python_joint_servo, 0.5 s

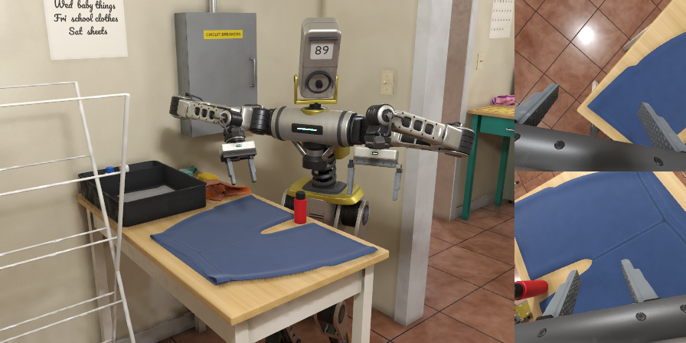R joints 112 55 -101 131 88 -57 31, 393 -93 172, 35 42 -84, 76 -65 -1, 57. L joints 95 72 -73 113 89 -98 46, 425 330 202, 26 2 -97, 9 -100 0, 110. Torso joints 359. Base. Camera 1662 676 631, -84 -47 -28, -49 87 -1
right.servo_j([1.947, 0.952, -1.770, 2.287, 1.531, -0.993, 0.533])
right.gripper.move(0.057)
left.servo_j([1.656, 1.251, -1.280, 1.980, 1.551, -1.719, 0.800])
left.gripper.move(0.110)
torso.move(0.359)
base.move(0.000, 0.000, 0.000)

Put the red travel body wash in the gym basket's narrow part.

right.servo_j([1.900, 0.812, -1.743, 2.312, 1.589, -0.886, 0.338])
